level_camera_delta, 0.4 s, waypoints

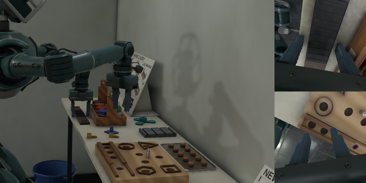R -39 386 1543, 1 100 1, 85 0 -52, 39. L -247 559 2045, -1 100 0, 96 1 28, 60. Base. Camera 574, 1 21 98, 100 -5 0

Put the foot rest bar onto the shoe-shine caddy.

R500500500500500500501 L500500500500500500474 B500500500
